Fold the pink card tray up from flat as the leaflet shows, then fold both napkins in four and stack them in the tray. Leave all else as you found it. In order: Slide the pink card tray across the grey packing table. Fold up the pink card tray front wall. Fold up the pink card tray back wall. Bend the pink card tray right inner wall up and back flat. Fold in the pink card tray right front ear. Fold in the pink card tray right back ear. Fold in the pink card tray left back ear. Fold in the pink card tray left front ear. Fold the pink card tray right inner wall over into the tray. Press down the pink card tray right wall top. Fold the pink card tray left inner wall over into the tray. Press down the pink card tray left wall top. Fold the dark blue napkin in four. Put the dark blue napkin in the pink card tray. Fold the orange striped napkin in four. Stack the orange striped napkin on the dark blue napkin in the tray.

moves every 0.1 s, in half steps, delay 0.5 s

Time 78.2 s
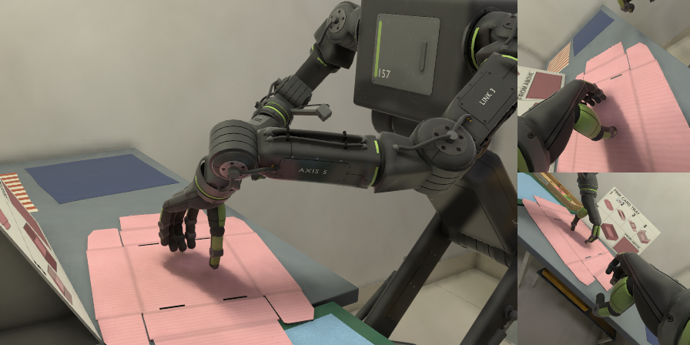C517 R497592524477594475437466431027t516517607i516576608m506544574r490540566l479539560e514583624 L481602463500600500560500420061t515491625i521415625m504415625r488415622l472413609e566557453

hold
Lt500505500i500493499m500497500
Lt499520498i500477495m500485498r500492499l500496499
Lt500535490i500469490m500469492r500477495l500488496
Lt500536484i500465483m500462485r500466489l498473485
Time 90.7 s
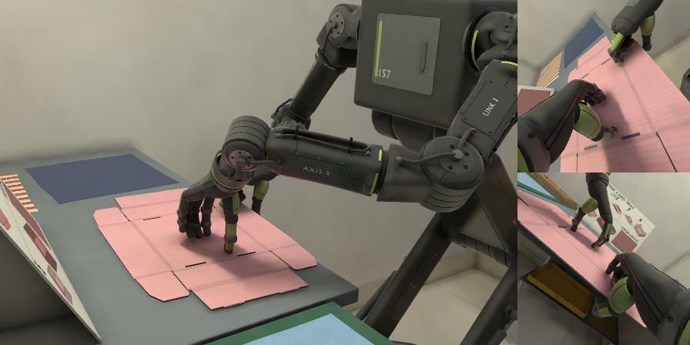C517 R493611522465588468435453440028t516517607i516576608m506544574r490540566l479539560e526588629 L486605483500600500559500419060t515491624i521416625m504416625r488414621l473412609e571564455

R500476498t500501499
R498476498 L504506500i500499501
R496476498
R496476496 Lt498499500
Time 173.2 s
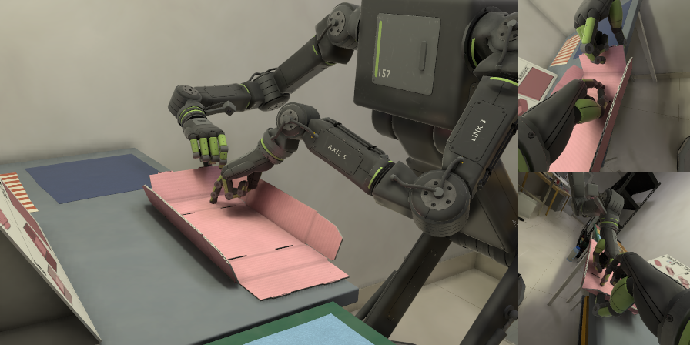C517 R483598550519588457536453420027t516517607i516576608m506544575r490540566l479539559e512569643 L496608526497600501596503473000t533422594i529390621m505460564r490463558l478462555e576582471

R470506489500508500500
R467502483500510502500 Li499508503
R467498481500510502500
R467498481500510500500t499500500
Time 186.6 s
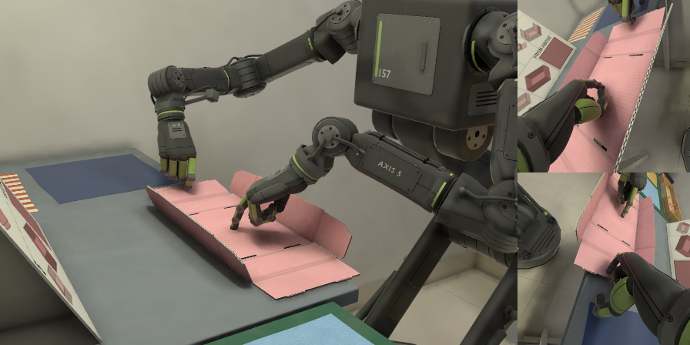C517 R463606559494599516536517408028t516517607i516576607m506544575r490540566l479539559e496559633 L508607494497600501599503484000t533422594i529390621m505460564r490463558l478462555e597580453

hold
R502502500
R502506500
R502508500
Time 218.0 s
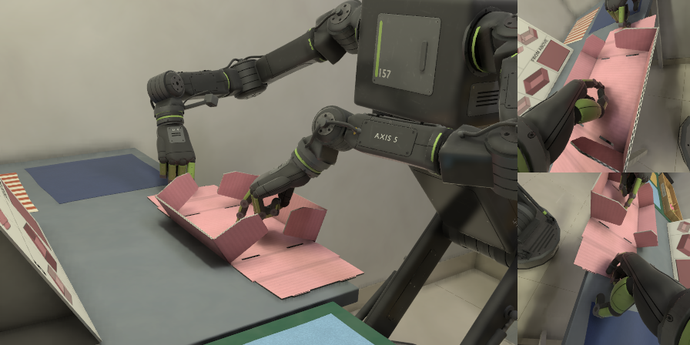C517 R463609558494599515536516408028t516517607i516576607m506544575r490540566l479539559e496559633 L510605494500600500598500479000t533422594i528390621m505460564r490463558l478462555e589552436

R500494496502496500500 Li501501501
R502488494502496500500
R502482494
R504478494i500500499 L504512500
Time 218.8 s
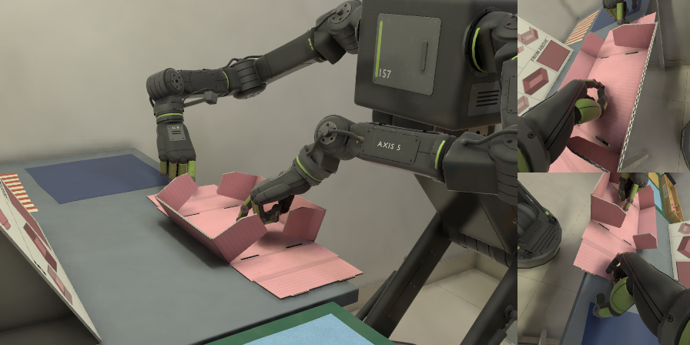C517 R463607558493599516538517409030t516517607i515580610m506544575r490540566l479539559e496559632 L510607494497600501598503479000t533422594i529389621m505460564r490463558l478462555e591554437

Li500503501
Li500504501
hold
R502498500498500500500 Li500505502
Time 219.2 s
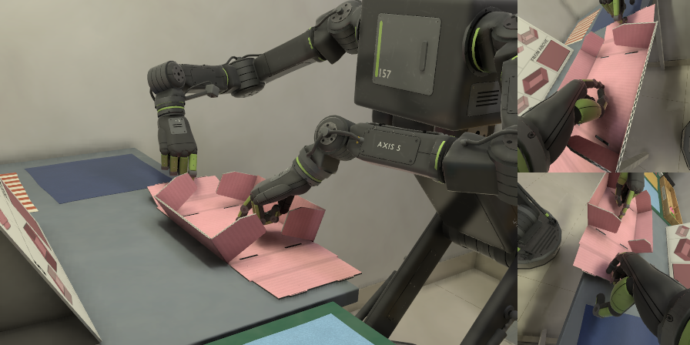C517 R464603556493598516538517409028t516517607i516578608m506544575r490540566l479539559e495558631 L510607494497600501598503479000t533422594i529388621m505460564r490463558l478462555e591555437

R500494502494498498500 Li500506502
R500490502488498494500 Li500506503
R498484504480498491500 Li500507503
R496480506474496487500
R496480508470496487500
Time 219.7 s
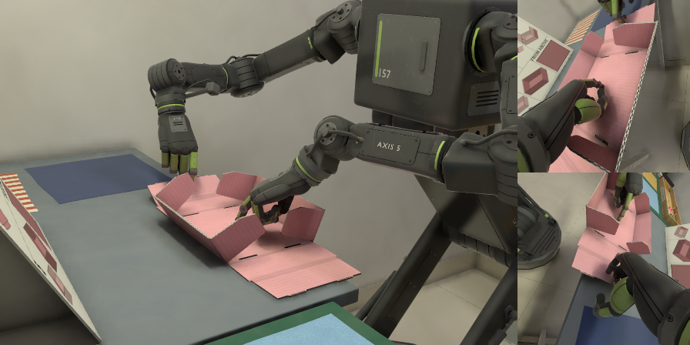C517 R464602556493598516538517409028t516517607i516576607m506544575r490540566l479539559e495558631 L510607494497600501598503479000t533422594i529388620m505460564r490463558l478462555e591555437

R496480506470496487500 L506510500498500494500i500507502
R496480506470496487500
R496482506472496487500 Li500508503
R498482506472496487500e506506504 Li500508503
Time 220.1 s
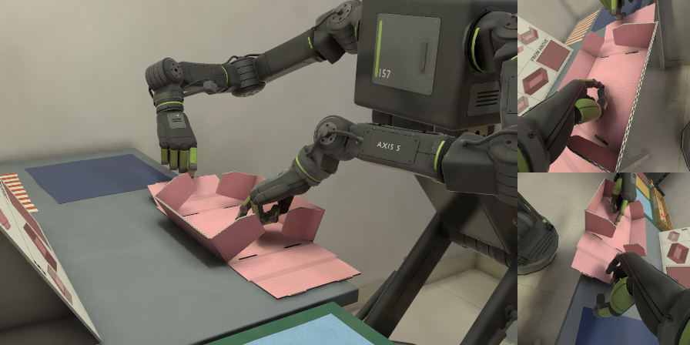C517 R464600556497600507540508409028t516517607i516576607m506544575r490540566l479539559e496558633 L510607494497600501598503479000t533422594i529388621m505460564r490463558l478462555e591555437

R498482506472496487500
R498484506478496491500 Li500508503
R500490502484498492500
R500492500 Li500509503
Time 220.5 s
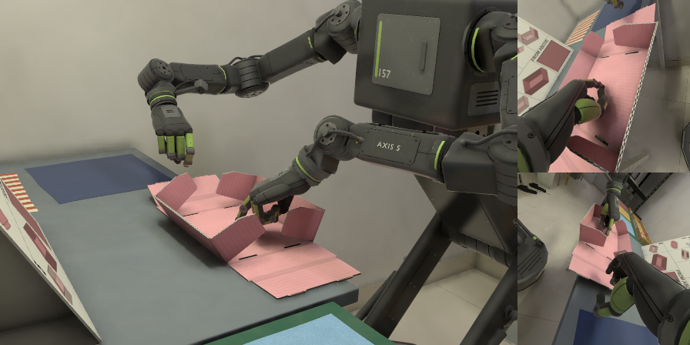C517 R463596557508598485542483411028t516517607i516576607m506544575r490540566l479539559e498559636 L509607494497600501598503479000t533422594i529389621m505460564r490463558l478462555e591555437

R502496500498500498500
hold
hold
Li499509502
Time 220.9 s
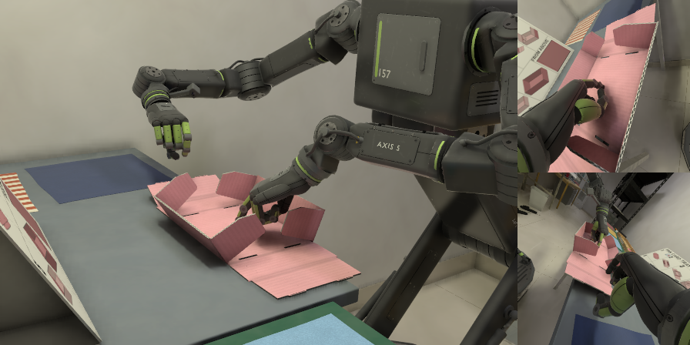C517 R462593557517592466542462418028t516517607i516576607m506544575r490540566l479539559e500561636 L509607494497600501598503479000t533422594i529389621m505460564r490463558l478462555e591555437

R502498498
R504498496
Li499509503
R504498498 Li499510503
hold
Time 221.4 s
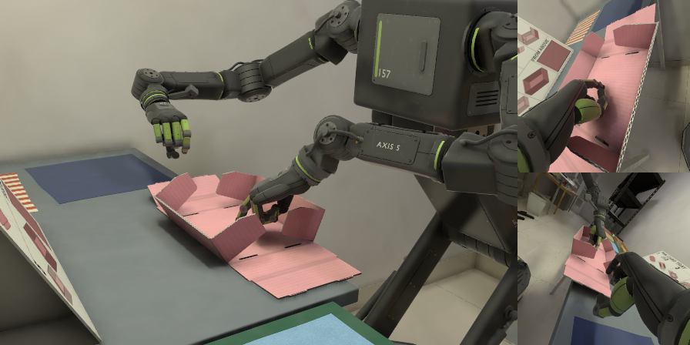C517 R462592557520591462542458420028t516517607i516576607m506544575r490540566l479539559e500562636 L509607494497600501598503479000t533422594i529390621m505460564r490463558l478462555e591555437

hold
Rt501500501i500501502 Li499510504
Rt502496508i499507510m500501511r500499505l500500501
Rt502487515i501518516m499510531r499501525l501498514
Rt500477515i503523514m498538546r498527550l499509538 Li499509503
Rt498476507i504517506m498559536r498559548l494542546
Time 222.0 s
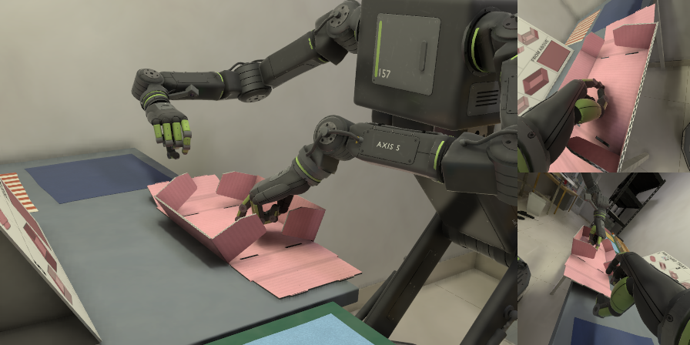C517 R463592557520591462542458420028t516517607i516576607m506544575r490540566l479539559e500562635 L509607494497600501598503479000t533422594i529390621m505460564r490463558l478462555e591555437

Rt500484501i504506501m499543517r499558527l491562527
Rt498493499i502504499m500524501r500534506l495549505
Rm500511500r500516498l499526493 Li499508502
Rm500507500r500508498l500510495
Rl500505497
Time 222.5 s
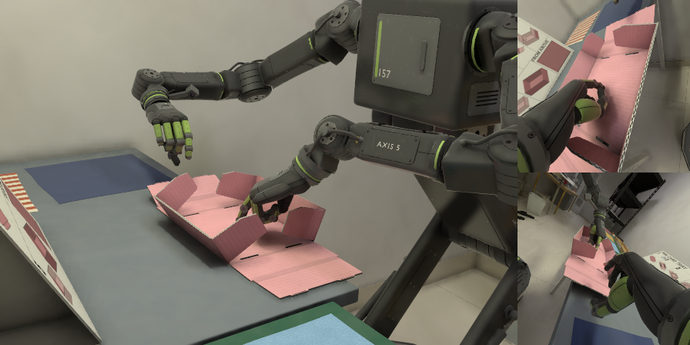C517 R463592557520591462542458420057t518504622i517596624m505555609r489543596l480537578e500562635 L509607494497600501598503479000t533422594i529391622m505460564r490463558l478462555e591555437

hold
hold
R502500498496498498500t500506501i500495501m500497500r500496500l500496502
R502502498494498496500t500517502i500484502m500488500r500488500l500489505
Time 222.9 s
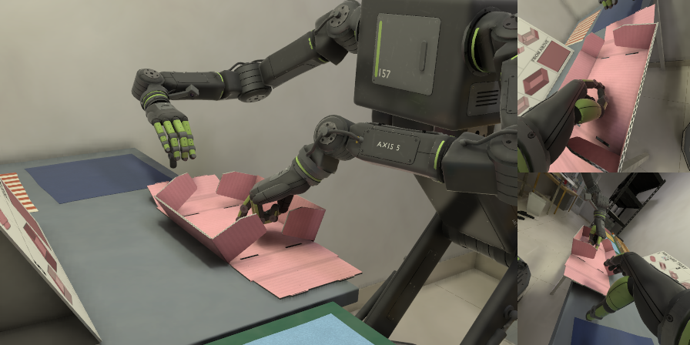C517 R463592557520591462542458420096t515488623i521605624m504603625r488601623l472600605e500562635 L509607494497600501598503479000t533422594i529391622m505460564r490463558l478462555e591555437

R502502496494498496500t500516501i500485501r500488500l500489505
R504502498494498496500t500512500i500489500m500488500r500488500l500488503
R504500498492498496500t500511500i500491500m500488500r500488500l500488501
R502502496492500496500t500514500i501490500m500488500r500488500l500490500 Li499507503
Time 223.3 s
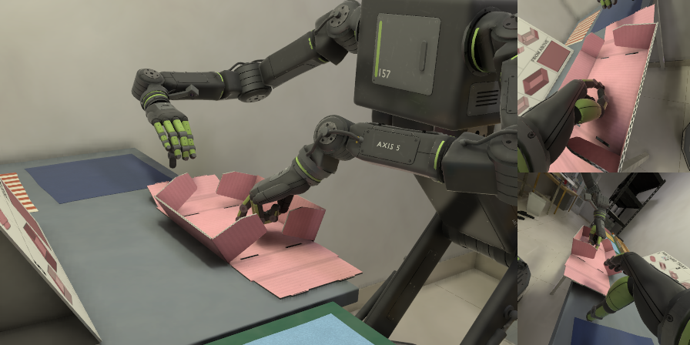C517 R463592557520590462542457420096t515488623i521605624m504606625r488606622l472602604e500562635 L509607494497600501598503479000t533422594i529391621m505460564r490463558l478462555e591555437

R502502496494500496500i501490500m500488500r500488500l500498499
R504502498494498496500t500503500i500495500m500489500r500495500l500498499
R504502498492498496500t500502500i500495500m500495500r500495500
R502502496492498496500t500502499i500496499m500499499r500496500l500498500 Li500507502
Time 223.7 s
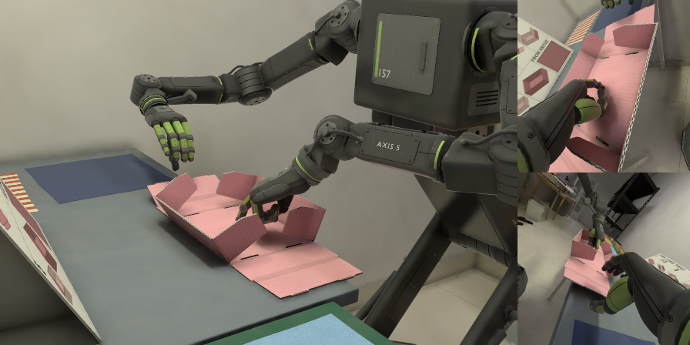C517 R463593556523588458542452423069t515506624i520588626m504591625r488591622l473585610e500563634 L509607494497600501598503479000t533422594i529391621m505460564r490463558l478462555e591555437

R502502496494498496500t501516497i500490498m500497499 Li500506502
R502502496494498498500t501504500i500496500m500498500
R502502498494500496500t501512498i500494499m500494499
R504502498492500496500t500493502i500504501m500500501 L506512498
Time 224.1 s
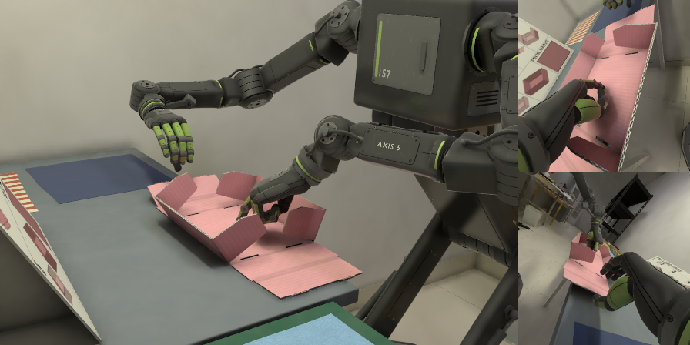C517 R463593556526584453541446426045t515517625i521578626m504576626r488579622l473578609e500565633 L509607494497600501598503479000t533422594i529390622m505460564r490463558l478462555e591555437

R504502496492498496500t499493501
R502502496494498496500t499491501i500505501
R502502498494498496500m500501500 Li499506501
R502502498494498496500
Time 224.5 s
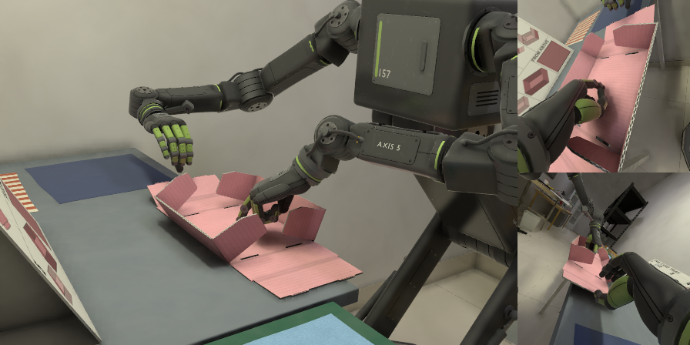C517 R464594555529581449540441430031t516526623i521570625m504574625r488575622l473577609e501567631 L509607494497600501598503479000t533422594i529390622m505460564r490463558l478462555e591555437

R502506496494500498500
R502512498496500498500 Li499507502
R502518500 Li498508503
R502518498
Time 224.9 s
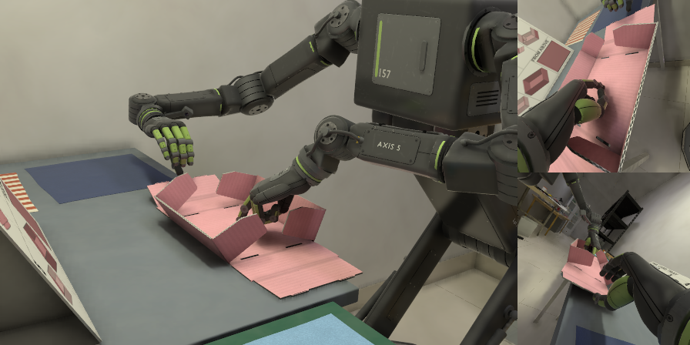C517 R464595554532577445539436433039t515520624i521574626m504574626r488575622l473577609e501569629 L509607494497600501598503479000t533422594i529390622m505460564r490463558l478462555e591555437

R502510498
R502502500 Li499507503
hold
hold
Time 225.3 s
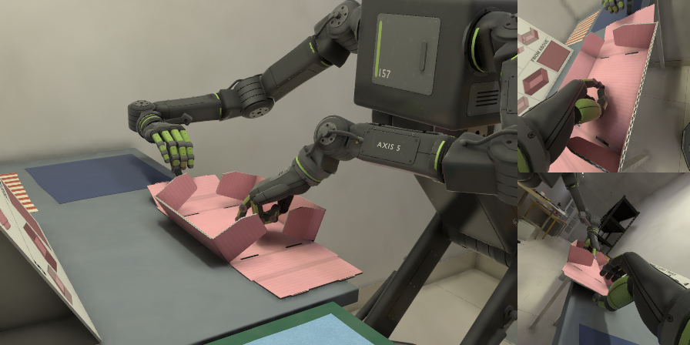C517 R464597554534574442538433436040t515519624i521574626m504574626r488575622l473577609e501570627 L509607494497600501598503479000t533422594i529390621m505460564r490463558l478462555e591555437

hold
hold
R500498500 Li499506502
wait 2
R502498500
hold
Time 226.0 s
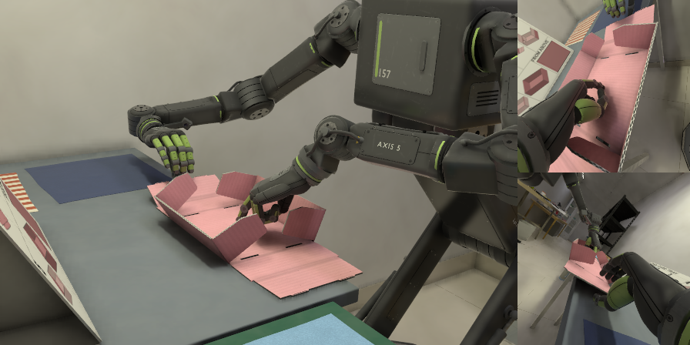C517 R464599554534574442538433436040t515519624i521574626m504574626r488575622l473577609e501571626 L509607494497600501598503478000t533422594i529391622m505460564r490463558l478462555e591555437

hold
R504500496
R506502492
R510504486 Li499506501
R513504482
R513504482
R513504482 Li499507502
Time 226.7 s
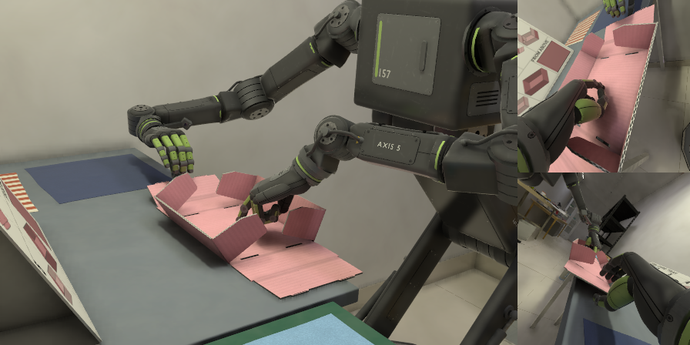C517 R464599554534574442538433436040t515519624i521574626m504574626r488575622l473577609e501571626 L509607494497600501598503478000t533422594i529390622m505460564r490463558l478462555e591555437

R512504486e502500502
R508502490
R504498496 Li499508503
hold
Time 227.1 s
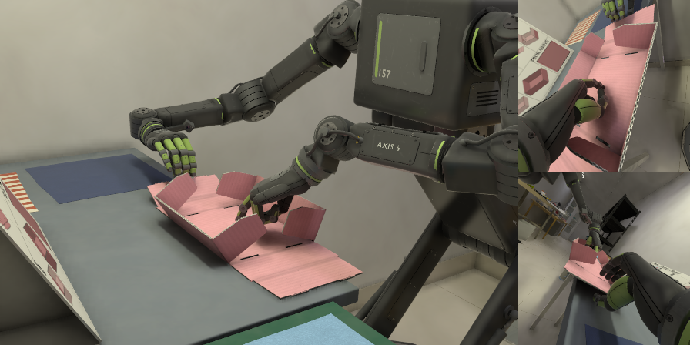C517 R466600551534574443538433436040t515519624i521574626m504574626r488575622l473577609e502572625 L509607494497600501598503478000t533422594i529390621m505460564r490463558l478462555e591555437

Li498508503
Li498507503
Rt500505500i500494500m500495500r500495500l500495500
hold
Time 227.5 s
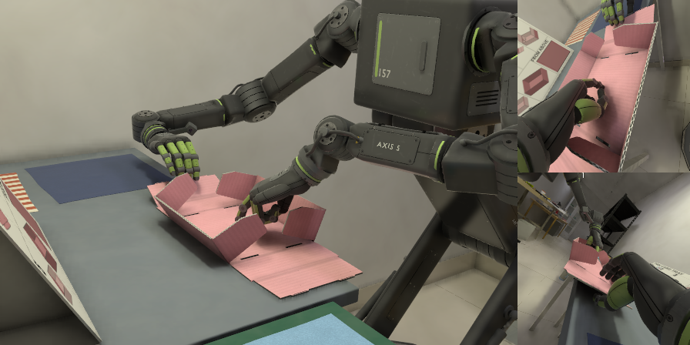C517 R468601548534574443538433436040t515519624i521574626m504574626r488575622l473577609e502572625 L509607494497600501598503478000t533422594i529390621m505460564r490463558l478462555e591555437

Rt500505500i500494500m500495500r500495500l500495500 Li499506503
R500496500502500502500t500504500i500494500m500494500r499495500l500495500
Rt500504500i500494500m500494500r499495500l500495500 Li499506502
R500496502t500504500i500494500m500494500r500495500l500495500 Li499505502
Rt500504500i500494500m500494500r500495500l500495500
Rt500504500i500494500m500494500r500495500l500495500
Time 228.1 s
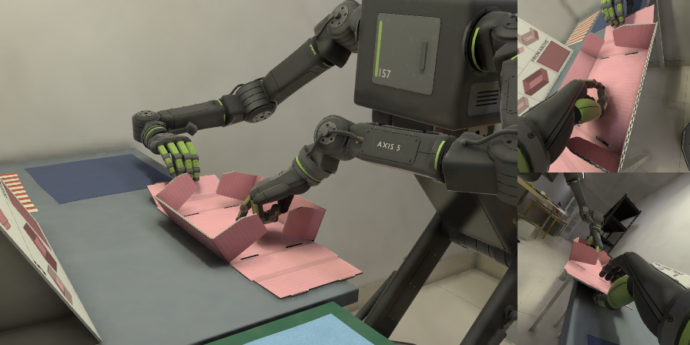C517 R468601548534574442538433436032t515523624i521569626m504570626r488571622l473573609e502572625 L509607494497600501598503478000t533422594i528390621m505460564r490463558l478462555e591555437

R502496500502500500500t500504500i500493500m500494500r500495500l500495500
R500496500502500502500t500505500i500493500m500494500r500495500l500495500 Li499506502
R500498502502500502500t500505500i500494500m500494500r500495500l500495500 Li499504501
R500496502t500505500i500496499m500494499r500494500l500495500 Li499506501
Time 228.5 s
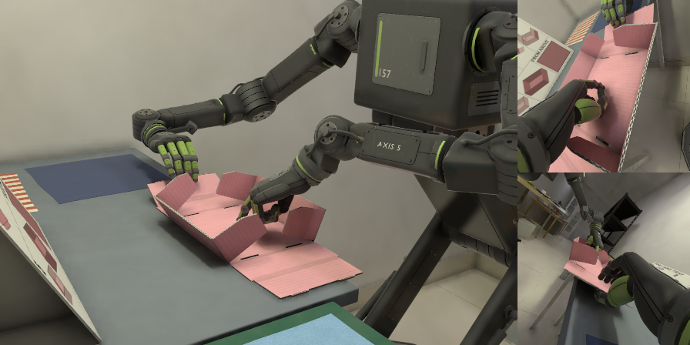C517 R468601549534575443538434436021t515527624i521562626m504564626r487565622l472567609e502572626 L509607494497600501598503478000t533422594i529390622m505460564r490463558l478462555e591555437

Rt500505500r500494500l500495500 Li499505501
Rt500503499i500496499m500499499r500492500l500492500 Li499506501
R500496502502500502500t501509497i500496499m500499499l501493500
Rt501514495i499493498m500498499l501495500
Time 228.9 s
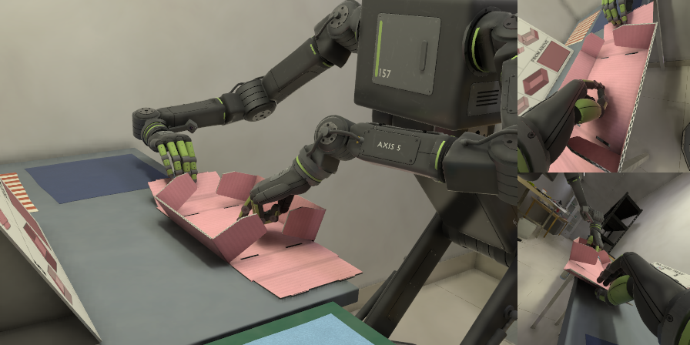C517 R468601549533576444539435435008t515532625i521555626m504556626r487559622l472561609e502572626 L510607494497600501598503478000t533422594i529390622m505460564r490463558l478462555e591554437

Rt502516495i499492497m501497499r501496498 Li499508502
Ri499491497m501496499r501495498
hold
R502498500m500496498r501496498
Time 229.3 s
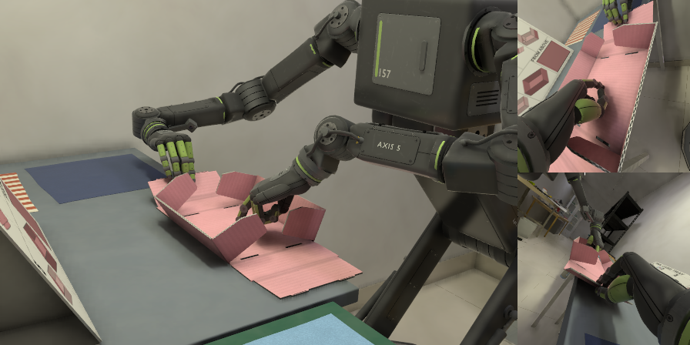C517 R467600549533576444539435435001t515534625i521550625m504551625r487551622l472554609e502572626 L509607494497600501598503478000t533422594i529390621m505460564r490463558l478462555e591555437

R504492498r501496498
R506486496502500500500 Li499508503
R508480492504500502500
R510474488506500504500
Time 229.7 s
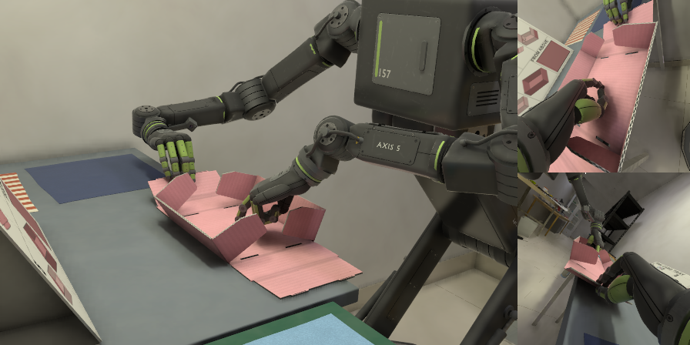C517 R467600549532577445539436434000t515536625i522550625m504551625r487550623l473549609e502571627 L509607494497600501598503478000t533422594i529390620m505460564r490463558l478462555e591555437

R510470486508500504500 Li499508503
R512470486510500506500
R512470484512500506500i499495498m500498499 Li498508504
R511470482510500506500
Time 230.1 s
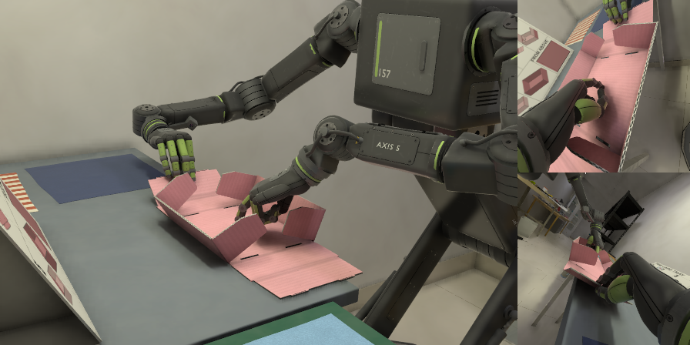C517 R468599549533577445539436434000t515535625i522548625m504550625r487549622l473549609e502571627 L509607494497600501598503478000t533422594i529390620m505460564r490463558l478462555e591555437

R511470482510502506500 Li499507503
R513472482510502506500 Li499506502
R513474482510500506500 Li499507502
R513476480510500506500t502517494m500499499r501495498l501497499 Li499505502
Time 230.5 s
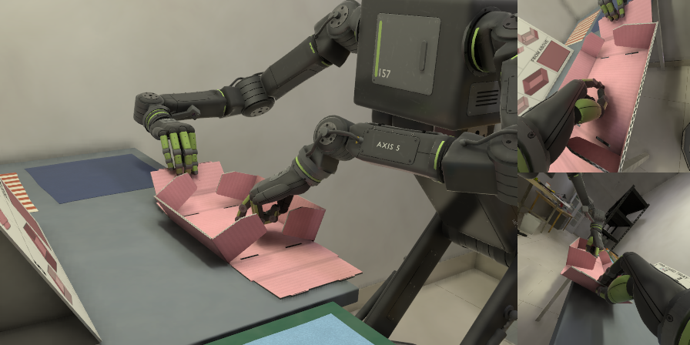C517 R469594546530581450542442430000t515535625i522548625m504549625r487549622l473549610e501569629 L509607494497600501598503479000t533422594i529390621m505460564r490463558l478462555e591555437

R515476478510502506500
R517476475508502506500
R517480475510500506500i499498499
R517482475510500506500 Li500505501
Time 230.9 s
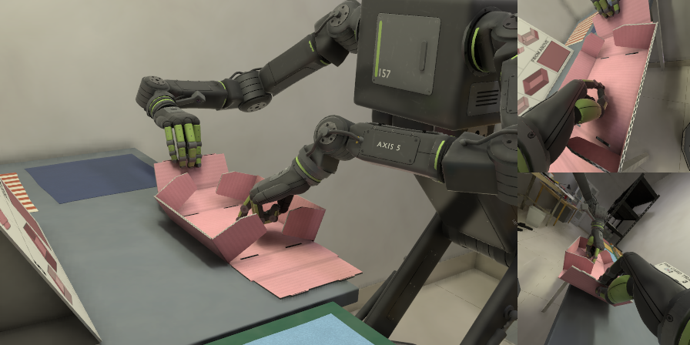C517 R472589543526587457544450426000t515534625i521547625m504549625r487549623l472551610e499566629 L509607494497600501598503478000t533422594i529391622m505460564r490463558l478462555e591555437

R513486480508502504500m500500501
R512490484506502502500
Rm500498499 Li499506502
hold
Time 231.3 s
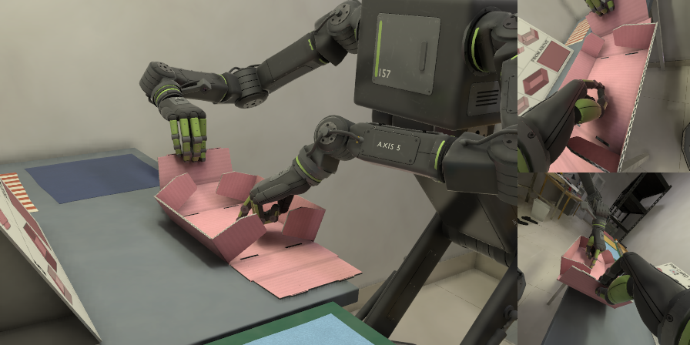C517 R474585539521591464547458422000t515534625i521547624m504549624r487549623l472551610e497564628 L509607494497600501598503478000t533422594i528390622m505460564r490463558l478462555e591554437

Ri500499500
hold
R502498496m500499500
R506498492502502502500
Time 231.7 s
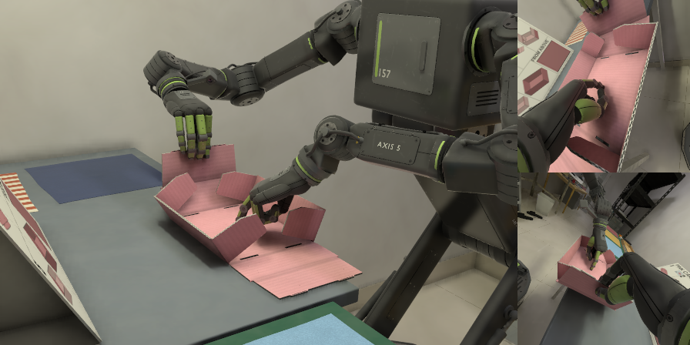C517 R477582535518594471548466419000t515533625i521547624m504549625r487548623l472551610e495562626 L509607494497600501598503479000t533422594i529390621m505460564r490463558l478462555e591555437

R510496486504502504500l501496498
R513494480506502504500
R517492473510502506500
R519492469510502506500l502495498 Li500507502
R521494469510502506500
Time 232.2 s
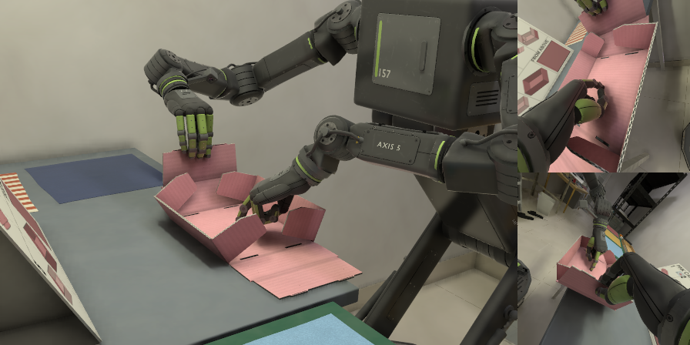C517 R477581534518594471548466419000t515533625i521548625m504549624r487548623l472551610e494562625 L509607494497600501598503479000t533422594i528390621m505460564r490463558l478462555e591555437

R521498469510502506500
R521500469510502506500
R519502471510502506500 Li500507503
R519504471508502506500
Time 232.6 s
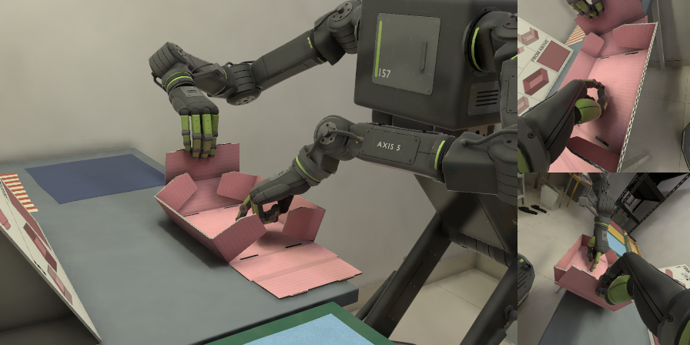C517 R479580531513597478550474417000t515533625i521548625m504548625r487548623l472552610e493561622 L509607494497600501598503479000t533422594i528390621m505460564r490463558l478462555e591555437

R517504477506502504500i500498499
R512504484504502502500
R508502490 Li499507502
R504502496500502500500l501495498
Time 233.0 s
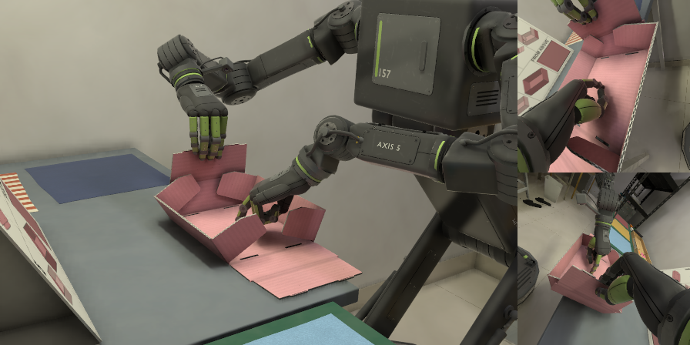C517 R483579525508599486551484415000t515533625i521548625m504548625r487548623l472552610e490560616 L509607494497600501598503479000t533422594i529390621m505460564r490463558l478462555e591555437

hold
hold
hold
hold
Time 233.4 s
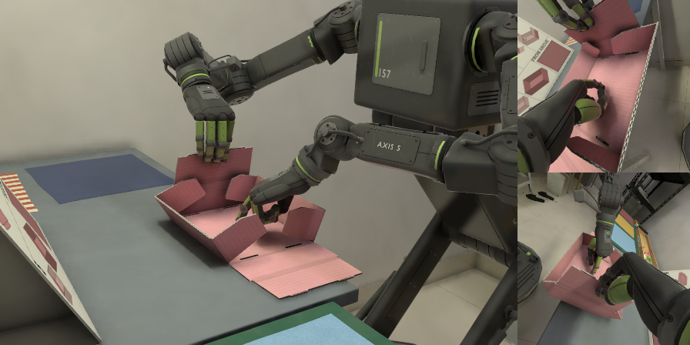C517 R486579521505599491551490415001t514532625i521548625m504548624r487548622l472552610e488559611 L509607494497600501598503479000t533422594i529390622m505460564r490463558l478462555e591555437

hold
hold
R500502502t502513497r501497498l501497499
R498502506t500503499i500499500r500499500l500499500
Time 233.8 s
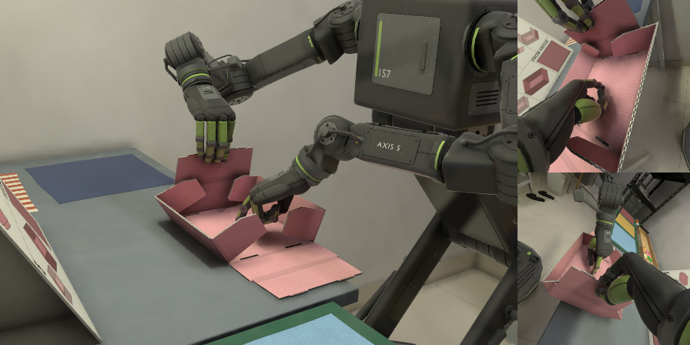C517 R486579521505600492551490415000t514532625i521547625m504548624r487548622l472551610e488559610 L509607494497600501598503479000t533422594i529390621m505460564r490463558l478462555e591555437

R496502510t500498500i500502501m500502500r500502500l500502500
R494502512t500497500i500504501m500504500r500504500l500503500
R494500512t500495499i500509501m500510500r500509500l501506500
R494498510t501484499i500522501m500519501r500521500l500521499
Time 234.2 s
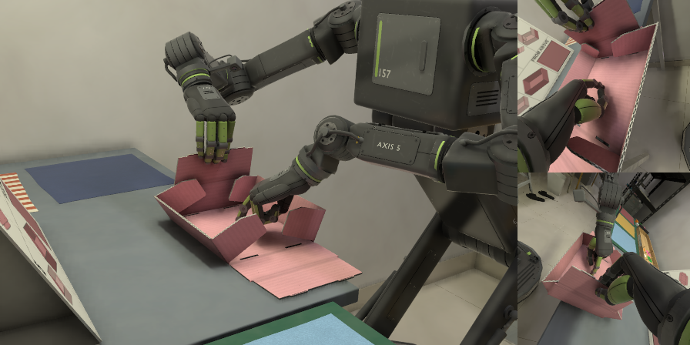C517 R486579521505600492551490415000t514532625i521547625m504548624r487548622l472551610e488559610 L509607494497600501598503479000t533422594i529390621m505460564r490463558l478462555e591555437

R494498510t501477498i500525501m500522501r499525500l500524499 Li499507503
R494496510t501479498i500520500m500519501r501517499l500515499
R496488510t501489498i500510499r501510499l500509499
R494478512t500502500l500504500e494484508
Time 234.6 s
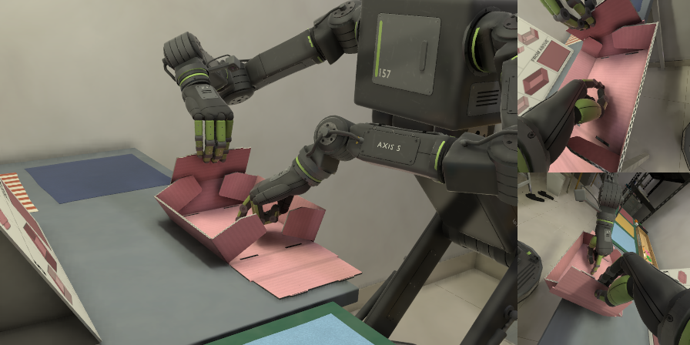C517 R484579523505599491551490414007t514528625i521549625m504551624r487551622l472555610e488559612 L509607494497600501598503479000t533422594i529390621m505460564r490463558l478462555e591555437

R490468514t500507502 Li499506502
R489462518t500506501
R485464526496500498500t500505501
R481472533494500496500t500506500
